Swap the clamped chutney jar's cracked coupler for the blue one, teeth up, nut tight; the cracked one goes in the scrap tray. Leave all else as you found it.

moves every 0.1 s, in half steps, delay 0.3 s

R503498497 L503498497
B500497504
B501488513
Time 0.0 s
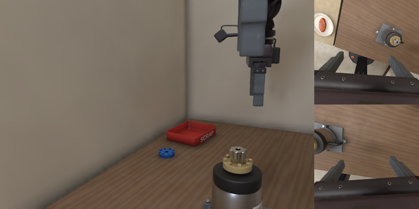C514 R557537408500600500526500596110e630447409 L524505327500600500526500596110e573423256

B502477525
B502466536
B503458544
L503500506 B504453549
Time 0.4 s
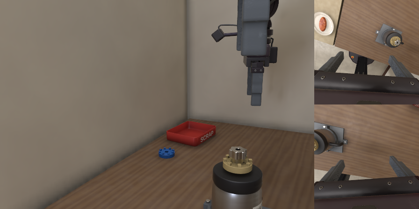C514 R554537409500600500523500597110e626447414 L524504326500600500522500597110e575423260

B505451552
B505452552
B505456549
B504462542
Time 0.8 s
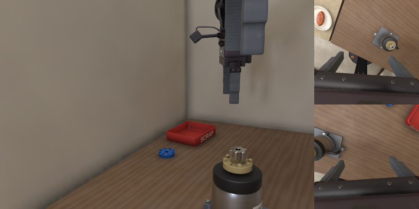C514 R540537419500600500508500600110e611447433 L523505332500600499508501600110e583423272

B502470532
B501481520
B501492509
hold
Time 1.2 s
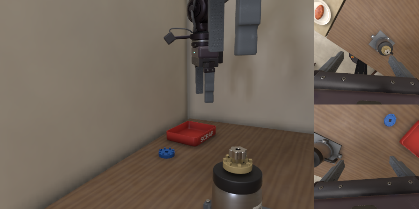C514 R526537423500600500495500600110e595447446 L520505335500600499494501600110e589422283

hold
hold
hold
hold
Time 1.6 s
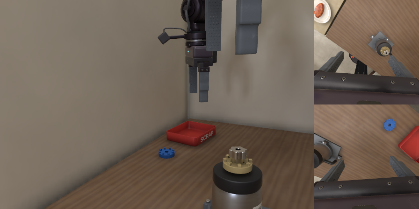C514 R525537422500600500493500600110e593447448 L520504334500600500493500600110e590422284

hold
hold
hold
hold
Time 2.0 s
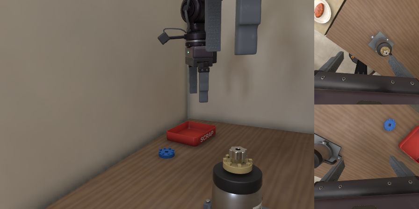C514 R525537423500600500493500600110e593447448 L520505335500600499493501600110e589423285

L508516509500488500460
L514536524500476500460
L519554535500468500460
L523564542501460502500
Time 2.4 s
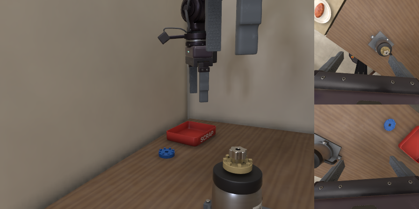C514 R525537423500600500493500600110e593447448 L521506336500600500489500599110e588423285

L524570544501456502500
L525570546503454501460
L527568549502452499462
L528566551500450500500
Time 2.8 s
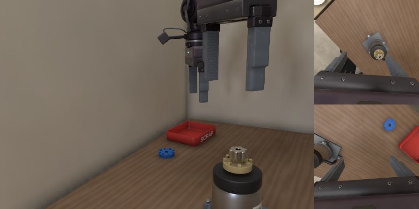C514 R525537423500600500493500600110e593447448 L525520345500600499460501592080e580427287

L528564551501448502500
L527558549501450502500e456546531
L522546540500460500500e457548526
L518532529500470500500e465542519
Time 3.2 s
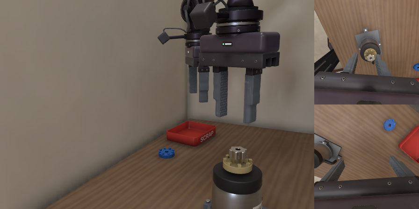C514 R525537423500600500493500600110e593447448 L530535357500600500428500570042e571435293

L510514513501484502500
L505504501
L503498498
hold
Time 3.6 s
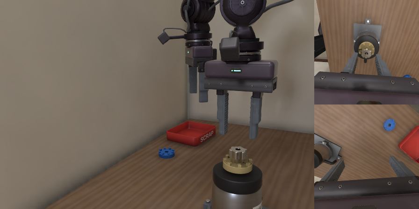C514 R525537423500600500493500600110e593447448 L534543364500600500414500551042e564443297

hold
hold
hold
L502498496
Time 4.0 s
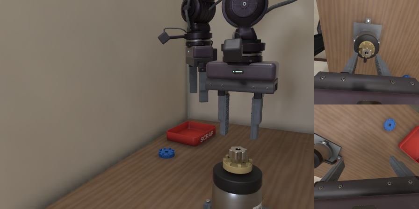C514 R525537423500600500493500600110e593447448 L534543364500600500414500551042e564443297

hold
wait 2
L503516498
L503532501e479528508
L503536501500502500500e473536505
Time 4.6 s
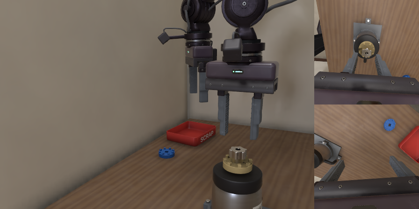C514 R525537423500600500493500600110e593447448 L534543364500600500414500551042e564443297

L503532501
L503526498
L503520498
L503510498
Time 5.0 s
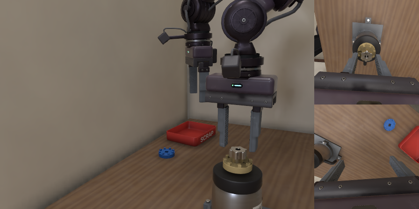C514 R524537423500600500493500600110e593447448 L534551364500600500415500552042e559449298

hold
hold
L503498498500500500460
L503498498500500500460
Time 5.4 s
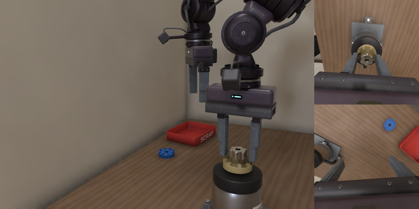C514 R525537423500600500493500600110e593447448 L534553364500600500415500552042e559450298

L503498498500500500460
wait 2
L502500496502500499472
hold
L502500496500500500500
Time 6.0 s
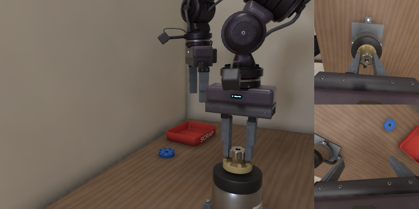C514 R525537423500600500493500600110e593447448 L534553364500600500415500552028e559450298

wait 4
L502498496500454500500
L502498496500408500500
L502496496500392500500
L502494496500392500500
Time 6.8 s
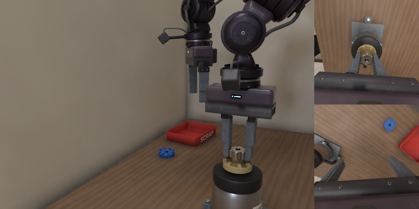C514 R525537423500600500493500600110e593447448 L534553364500600500412500548028e557451297

L502494496500392500500
L502494496500392500500
L502494496500392500500
L502494496500394500500e494514501
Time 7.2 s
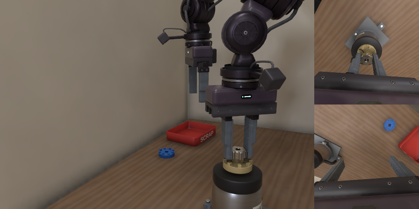C514 R524537423500600500493500600110e593447448 L534553364500600500405500468028e553458295

L503494498502394499500e498506504
L503494498502392499500e500500504
L503494498502392499500e500500504
L503494498502394499500e499502503
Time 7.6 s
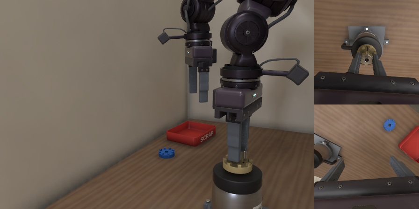C514 R525537423500600500493500600110e593447448 L534553364500600500459500409028e550462294

L503494498502394499500e501500502
L503494498502392499500e499504503
L503494498502392499500e501500502
L503494498502392499500e504494502
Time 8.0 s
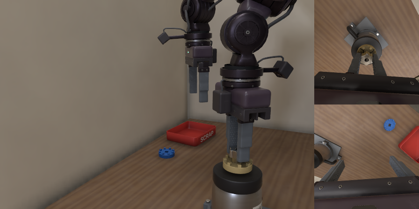C514 R525537423500600500493500600110e593447448 L534553364500600500540500408028e550462294

L503494498502392499500e501498502
L503494498500392500500e499502503
L503494498500392500500e498504501
L502494499501394502500e501500502
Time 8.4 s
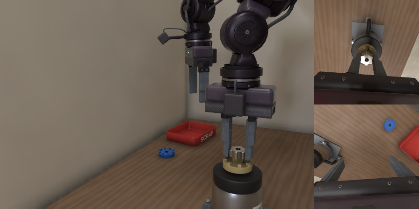C514 R525537423500600500493500600110e593447448 L534553364500600500595500469028e551462294

L502494499501394502500e501498502
L502494499500392500500e498504501
L502494499500392500500
L501494497500400500500e492522498
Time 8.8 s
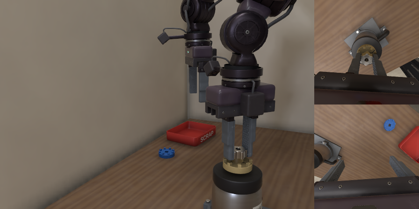C514 R525537423500600500493500600110e593447448 L534553364500600500587500549028e550462294

L501494497500438500500
hold
hold
hold
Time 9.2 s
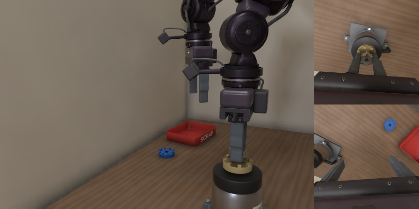C514 R525537423500600500493500600110e593447448 L534553364500600500530500595028e549466293

L501494497501500502513
hold
L501494497500500500500
hold
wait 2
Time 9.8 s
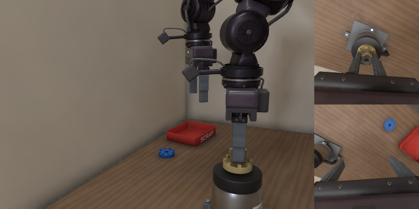C514 R525537423500600500493500600110e593447448 L534553364500600500526500597028e549466293

L503500498500526500500
L503500498500572500500
L505500497500604500500e513472511
L503500498501612502500
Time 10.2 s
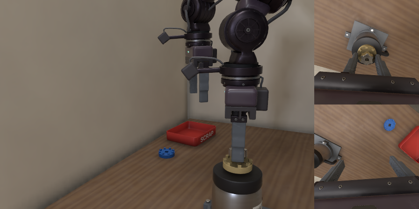C514 R525537423500600500493500600110e593447448 L534552364500600500529500596041e549465293

L503498498501612502500
L503498498500614500500e521470515
L502500499500612500500
L503500498500612500500
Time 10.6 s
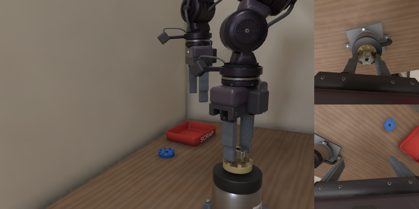C514 R525537423500600500493500600110e593447448 L534553364500600500588500548041e552459294

L503498498501612502500e524468516
L501498497501612502500
L502498496500612500500e514486512
L503498498500612500500e500502504
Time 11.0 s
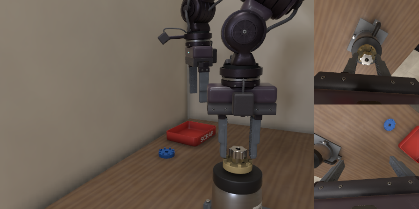C514 R525537423500600500493500600110e593447448 L534553364500600500593500464041e557451297

L502498499501612502500e497506502
L501500497501612502500e497504502
L503500498500612500500e500500504
L503498498500612500500e501500506
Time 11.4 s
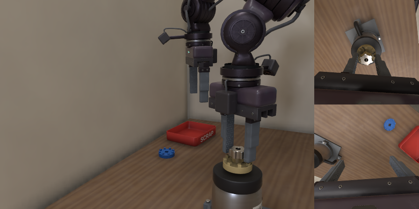C514 R525537423500600500493500600110e593447448 L534553364500600500532500405041e559450298

L503498498501612502500e500502504
L503500498501612502500e498506501
L501498497500614500500e497508502
L501498497500612500500e495506503
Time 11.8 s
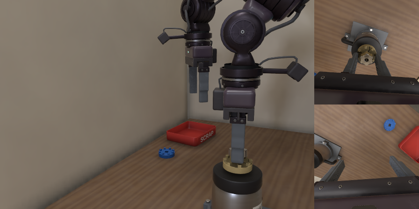C514 R525537423500600500493500600110e593447448 L534553364500600500448500414041e559449298

L502500499500612500500e501500506
L503500498500612500500e504500507
L503498498500612500500e499502503
L503498498501612502500e497504502
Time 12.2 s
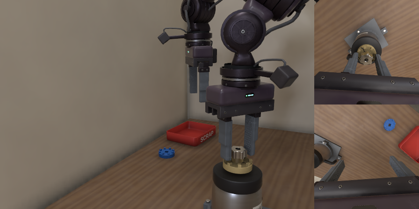C514 R525537423500600500493500600110e593447448 L534553364500600500401500484041e559449298

L502500499501586502460
L502500496500540500500
hold
L502498499500500500500
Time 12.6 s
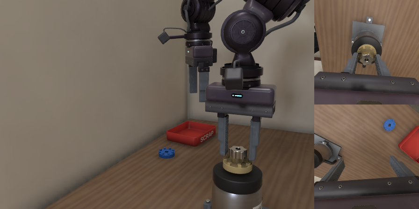C514 R525537423500600500493500600110e593447448 L534553364500600500423500563041e559449298

L502498499
hold
L503498498500474500500
L503496498500428500500
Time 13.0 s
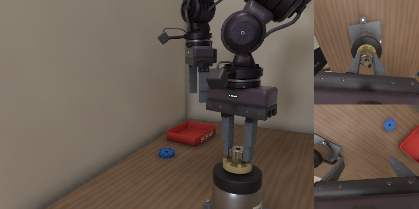C514 R525537423500600500493500600110e593447448 L534553364500600500429500571028e560449298

L503494498500398500500
L503494498500388500500
L503494498500386500500
L503494498502388499500
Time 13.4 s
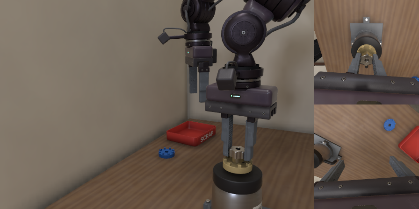C514 R525537423500600500493500600110e593447448 L534553364500600500409500541028e557452297

L503494498502388499500
L503494498502388499500
L503492498502386499500e493516500
L503492498502388499500e499504503
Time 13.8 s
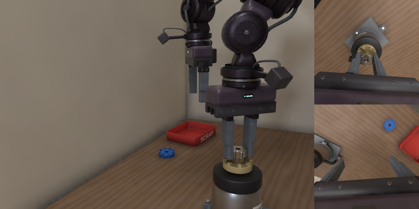C514 R525537423500600500493500600110e593447448 L534553364499600500410499457028e552460294

L503494498502388499500e499502503
L503492498502388499500e502496503
L503492498502388499500e502496503
L503492498502388499500e498502501
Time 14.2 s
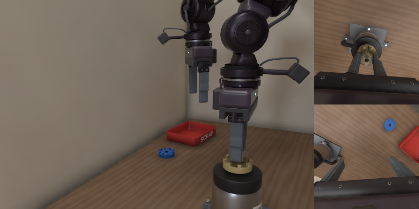C514 R525537423500600500493500600110e593447448 L534553364500600500475499403028e550462294

L503492498502386499500e500500500
L503492498502386499500e501500502
L503492498502388499500e500502500
L502492496501388502500e501498502
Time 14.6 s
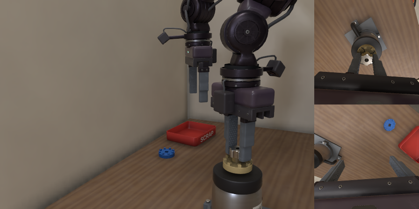C514 R524537423500600500493500600110e593447448 L534553364500600499558500419028e551462294

L502492496501388502500e499500503
L502492496500388500500e501500502
L502492496500386500500e502500503
L503492498500386500500e499504503
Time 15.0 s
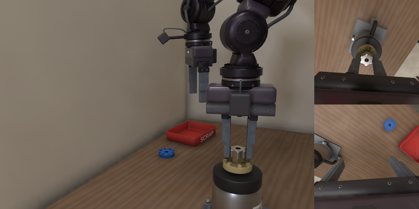C514 R524537423500600500493500600110e593447448 L534553364500600500600500493028e550462294

L503492498500388500500e493514500
L502492496500388500500e497508502
L502492496500414500500e500500504
L502494496500460500500e502498503
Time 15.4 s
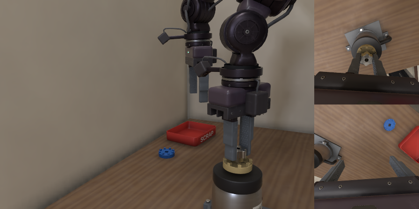C514 R525537423500600500493500600110e593447448 L534553364500600500570500572028e550464293

L502494496500490500500
hold
hold
L502494496500500500513
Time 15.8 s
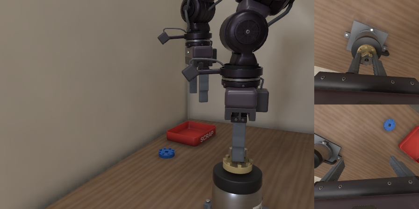C514 R525537423500600500493500600110e593447448 L534553364500600500526500596028e550464293

hold
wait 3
L503496498
hold
hold
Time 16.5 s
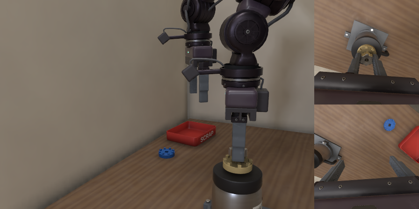C514 R525537423500600500493500600110e593447448 L534552364500600500526500597041e550463293

L502498499500526500500
L503498498501572502500
L503498498501602502500
L503500498500612500500e517470513
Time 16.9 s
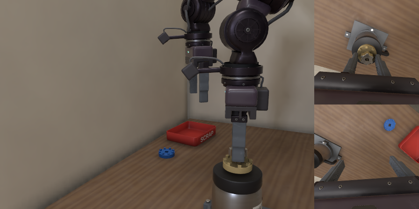C514 R525537423500600500493500600110e593447448 L534552364500600500529500596041e550463294

L503500498500614500500
L503498498500612500500
L503498498500612500500e524470516
L501498497501612502500
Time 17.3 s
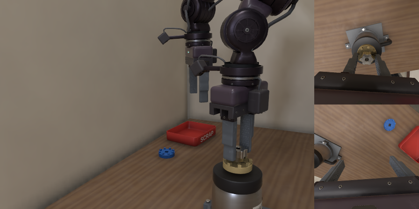C514 R525537423500600500493500600110e593447448 L534552364500600500588500548041e553457295

L502498499501612502500
L503498498500612500500
L502500496500612500500e504496507
L502500499501612502500e495506499
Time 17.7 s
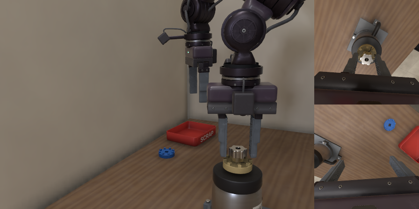C514 R525537423500600500493500600110e593447448 L534552364500600500593500464041e558450298

L502500499501612502500e496506500
L502498496500612500500e499504503
L503498498500612500500e500502504
L502498499501612502500e500500504
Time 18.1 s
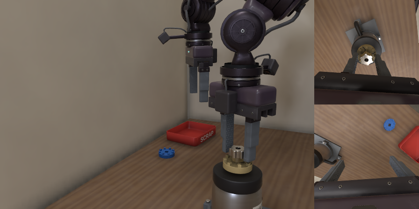C514 R525537423500600500493500600110e593447448 L534553364500600500532500405041e559449298

L503498498501612502500e499502503
L503498498500614500500e497506502
L501500497500614500500e498506504
L501500497500612500500e498504504
